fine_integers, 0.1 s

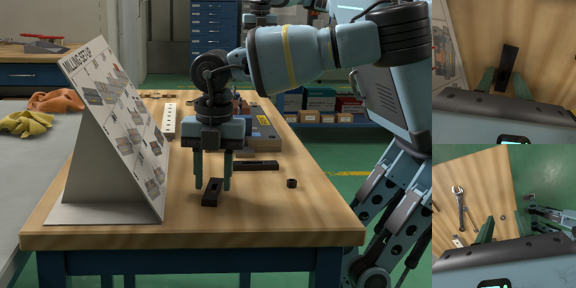R 301 -413 165, 0 0 -100, -100 7 0, 44. L 560 420 25, -1 0 -100, -96 26 1, 41. Base. Camera 678 1296 375, -13 -95 -30, -99 13 2
30057,-41345,16467,-21441,22951,89,4362,56039,41997,2505,19017,-24944,-84,4134,0,0,0

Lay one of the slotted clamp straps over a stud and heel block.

30057,-41337,16474,-21439,22950,89,4362,56037,41997,1505,19025,-24954,-72,4134,24,-15,2
